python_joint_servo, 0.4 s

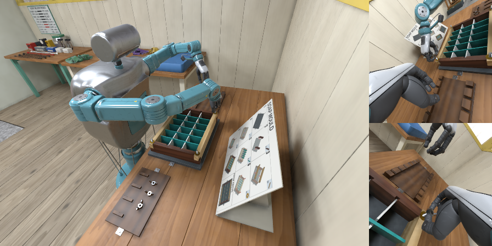R joints 103 -7 -92 54 106 -53 -30, 557 164 96, 6 1 -100, 9 100 2, 4, tips 18 33 107, 18 59 108, 7 44 63. L joints 119 92 -91 127 99 -66 1, 425 335 170, 0 0 -100, -82 57 0, 18, tips 15 -30 124, 21 -63 126, 4 -63 125. Torso joints 214. Base. Camera 726 -631 660, -33 71 -63, 93 37 -7
right.servo_j([1.796, -0.126, -1.600, 0.944, 1.849, -0.929, -0.518])
right.gripper.move(0.004)
right.move_thumb(0.018, 0.033, 0.107)
right.move_index(0.018, 0.059, 0.108)
right.move_middle(0.007, 0.044, 0.063)
left.servo_j([2.080, 1.605, -1.582, 2.214, 1.726, -1.160, 0.018])
left.gripper.move(0.018)
left.move_thumb(0.015, -0.030, 0.124)
left.move_index(0.021, -0.063, 0.126)
left.move_middle(0.004, -0.063, 0.125)
torso.move(0.214)
base.move(0.000, 0.000, 0.000)

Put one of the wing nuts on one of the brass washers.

right.servo_j([1.817, -0.081, -1.659, 1.116, 1.612, -0.832, -0.066])
right.gripper.move(0.000)
right.move_thumb(0.018, 0.038, 0.104)
right.move_index(0.019, 0.052, 0.105)
left.move_index(0.021, -0.064, 0.126)
